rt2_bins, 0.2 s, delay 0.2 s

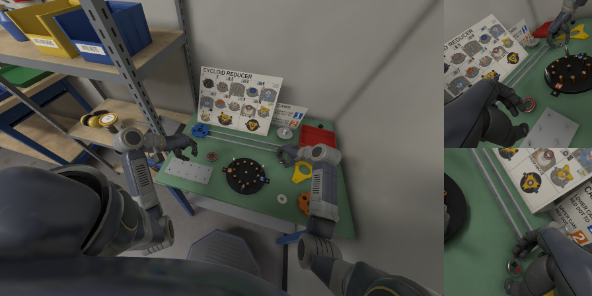R 551 -165 14, 0 0 -100, 83 55 0, 42, tips 15 18 124, 24 75 125, 6 75 125, -10 40 66, -21 39 60. L 388 238 128, 4 -25 -97, -86 48 -16, 17, tips 15 -31 124, 24 -63 126, 6 -63 125, -10 -40 66, -22 -39 60. Base. Head 16 54. Camera 103 20 643, 56 16 -81, 28 -96 0

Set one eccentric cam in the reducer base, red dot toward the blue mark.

0 128 128 128 128 128 128 167 128 130 128 128 126 128 128 126 128 128 128 128 128 128 128 128 128 128 128 128 128 209 128 128 128 128 128 128 128 128 128 128 128 128 128 128 128 128 128 128 128 128
